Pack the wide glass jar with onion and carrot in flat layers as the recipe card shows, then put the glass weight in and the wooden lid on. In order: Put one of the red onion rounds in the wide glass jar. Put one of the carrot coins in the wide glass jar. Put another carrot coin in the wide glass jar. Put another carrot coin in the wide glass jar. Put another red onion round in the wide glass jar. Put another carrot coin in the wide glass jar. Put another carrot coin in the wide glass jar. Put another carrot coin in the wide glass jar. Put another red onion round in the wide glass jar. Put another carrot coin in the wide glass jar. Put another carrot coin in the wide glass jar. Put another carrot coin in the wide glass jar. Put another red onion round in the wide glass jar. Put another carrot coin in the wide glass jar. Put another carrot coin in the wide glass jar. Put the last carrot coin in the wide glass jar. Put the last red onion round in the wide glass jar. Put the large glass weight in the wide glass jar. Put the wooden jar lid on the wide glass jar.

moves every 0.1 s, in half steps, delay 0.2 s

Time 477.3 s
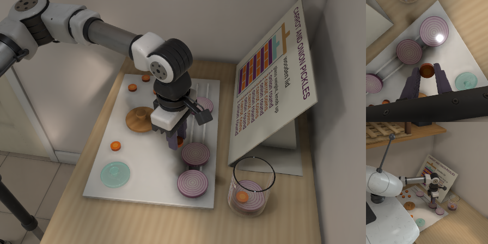C549 R501650367504600497448499415027e420597415

R607474439498500493500
R603486444498500495500
R595496449
R576504459
R556506469501500496500
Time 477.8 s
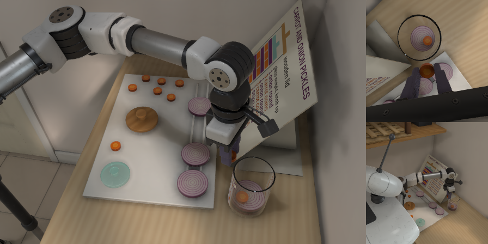C549 R529642351509599494448499415027e444594398

R531506486
hold
hold
hold
R503522499
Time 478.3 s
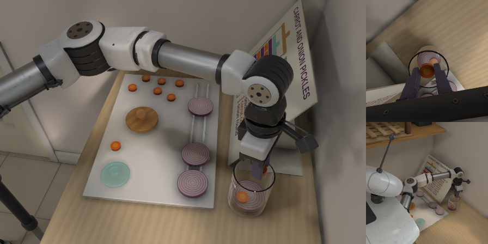C549 R541644344510599494448500415027e453595387

R505548498
R506564496
R505568498
R508568496
R507568498
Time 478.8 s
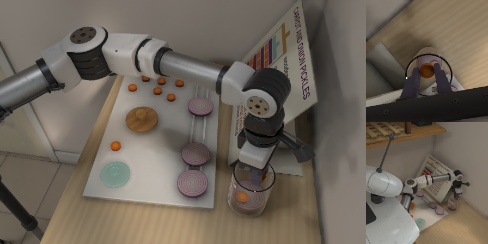C549 R542653344510599494448500415027e454601388

R505558498
R503544497
R503524499
hold
hold
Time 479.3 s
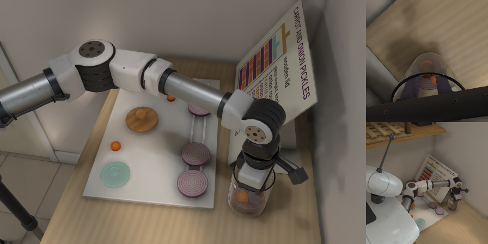C549 R543668343510599494448500415027e455607387

hold
R500500500500500500510
R500500500500500500505
hold
hold
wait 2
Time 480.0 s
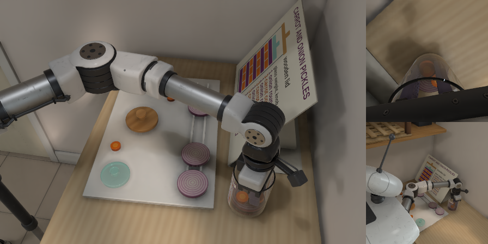C549 R543669343510599494448500415032e455607387

R497480501
R495444502
R490408505
R487390506
R469398514499506502500
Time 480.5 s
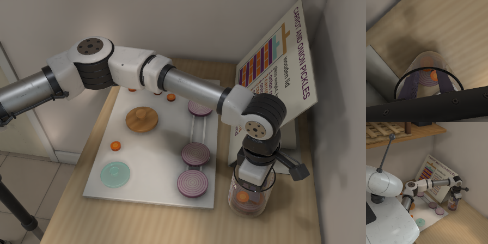C549 R542658344511599494448501415032e454602388

R439422527501518503500
R410458544503528503500
R389492554504536506500
R380516557504542508500e413518583
R377524558504544506500
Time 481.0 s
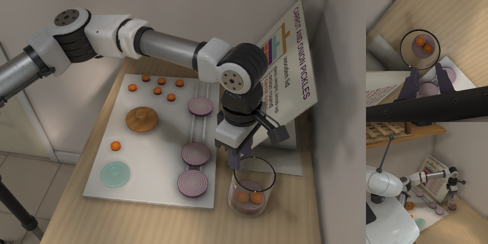C549 R525641352508599494433501426032e441593400

R377526558504542506500
R375528557504542506500
R377528558504542506500
R377528558505542504500
R377528558505542504500
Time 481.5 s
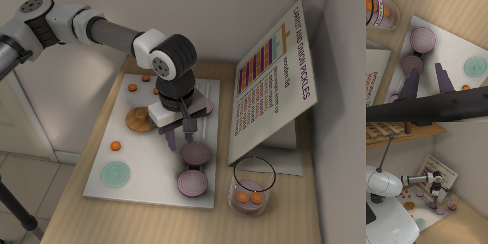C549 R493647367503600496410501456032e415598418

R379530559505542504500
R385534554505538504500
R395544549505532504500
R416550540503522503500
R444550527
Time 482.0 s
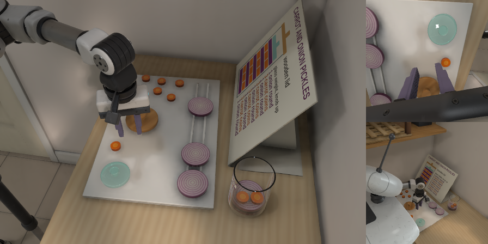C549 R466654380501600499401501486032e389603424

R470538513
R488520504
R497504501500502500500
hold
R500500500
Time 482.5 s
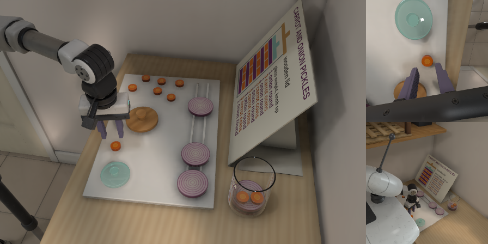C549 R456663385500600500400500493032e374609425

R500510500500498500510
R500524500
R500536500
R500540500
R500540500
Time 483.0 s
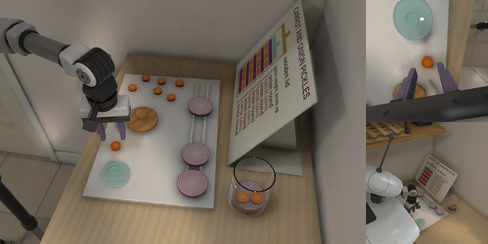C549 R456667385500600500400500493042e373611425

R500536500
R500526500
hold
R500502500
hold
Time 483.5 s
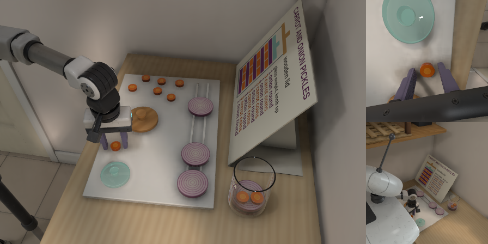C549 R456675385500600500400500493042e373615425

hold
R500500500500500500476
hold
hold
hold
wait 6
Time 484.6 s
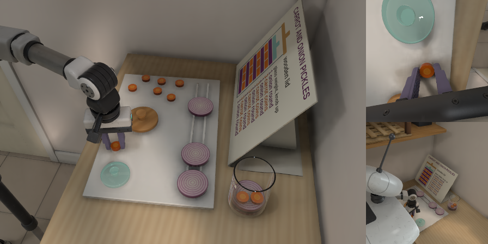C549 R456675385500600500400500493027e373615425

R500482500
R500452500e504484499
R515426493502502501500
R540414483
R571424468504502501500
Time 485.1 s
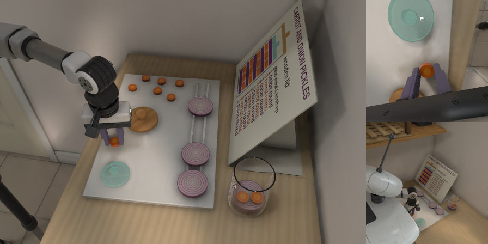C549 R456668385500600500400500493027e373613425

R598446457504504499500
R613464451506506500500
R618472449506504500500
R618472449507504498500
R618470449505504498500
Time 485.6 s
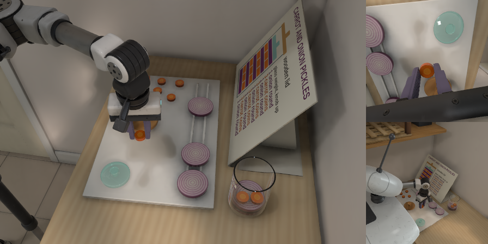C549 R481652374499600505400499497027e406600421

R620470450505504498500
R621470448507504498500
R618472449508506496500
R616476450
R610486454503502497500
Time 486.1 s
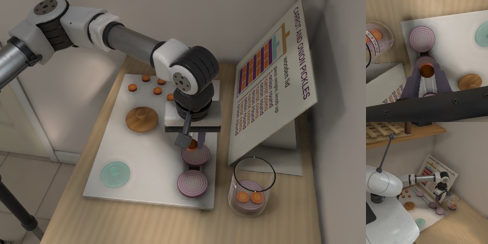C549 R509645361499600509400499500027e431595408

R605496457
R592504463503502497500
R572506471
R547506483
R521504495
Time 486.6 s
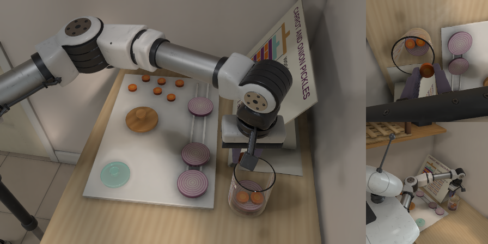C549 R535643350500599512400499502027e453593387

hold
hold
hold
hold
R501524503
R501548504
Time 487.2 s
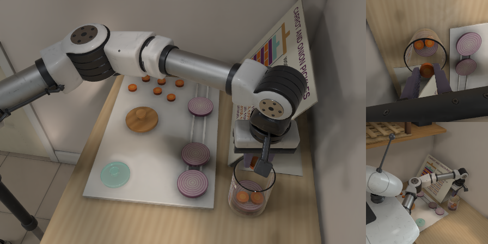C549 R539644348500599513400500502027e457594381

R501564504
R501566504
R502568507498500499500
R502568507
R501558504
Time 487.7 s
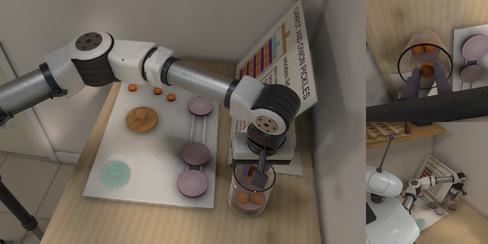C549 R539655349500599513400500503027e457599383

R499546502e501532504
R499526502e504520499
hold
hold
hold
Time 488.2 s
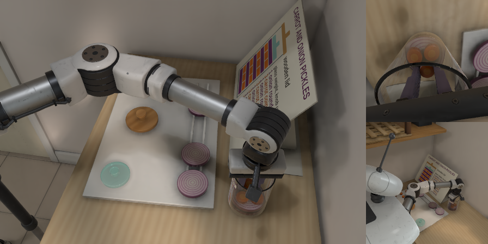C549 R539669350500599512400500503027e457607384

R500500500500500500510
R500500500500500500505
hold
hold
hold
hold
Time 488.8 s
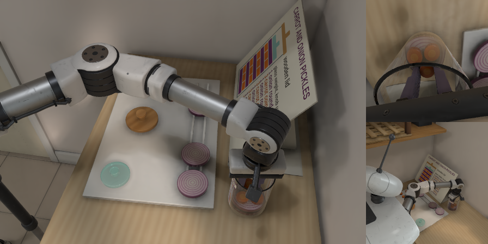C549 R539669350500599512400500503032e457607384

R500494500
R499462496
R499426491
R498396489
R496388494500496500500
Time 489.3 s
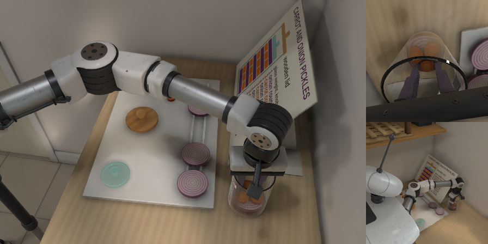C549 R539664350500599512400500503032e457605384

R486406527497480501500
R474436567496460501500
R464470600494444500500
R459494609494438500500
R457508614494434498500
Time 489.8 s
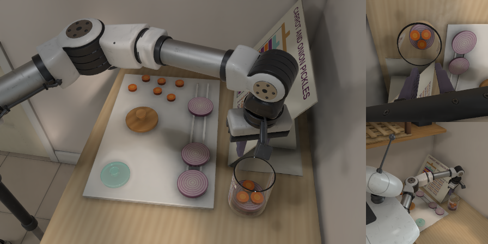C549 R535641357499599510401500483032e454593386

R459510615494434498500
R459510615494434498500
R459510615495434496500
R459510615495434496500e439516550
R461512616496436494500
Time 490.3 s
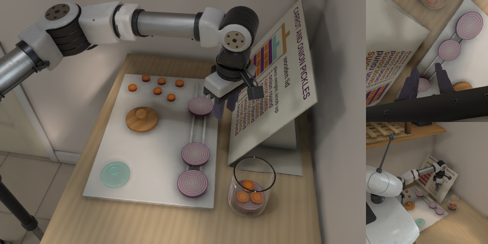C549 R523643390497600503432500426032e436594405

R463524610498444495500
R466538600499454497500
R474544573498474499500
R484542545501490498500
R493528519
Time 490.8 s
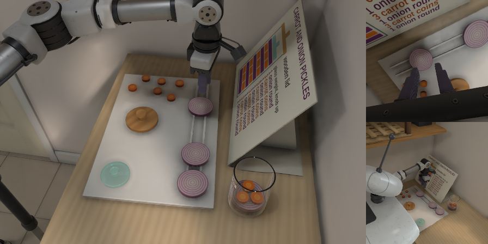C549 R514649415500600499470499405032e424598413

hold
hold
hold
R502510501499500502540
R502520501499500502540
R502526501500500500540
